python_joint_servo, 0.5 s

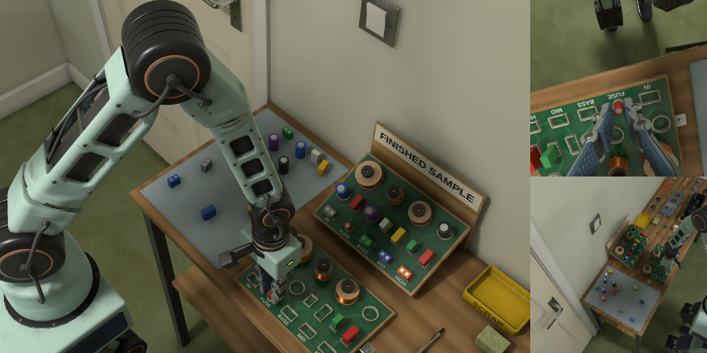R joints 27 36 1 130 -1 15 -25, 354 -161 47, 1 0 -100, 1 100 0, 19. Torso joints 391. Base. Camera -57 -614 1131, 42 48 -77, 74 -67 -1
arm.servo_j([0.479, 0.623, 0.015, 2.260, -0.018, 0.253, -0.443])
arm.gripper.move(0.019)
torso.move(0.391)
base.move(0.000, 0.000, 0.000)

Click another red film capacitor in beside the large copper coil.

arm.servo_j([0.369, 0.563, 0.002, 2.236, 0.017, 0.343, -0.338])
arm.gripper.move(0.024)
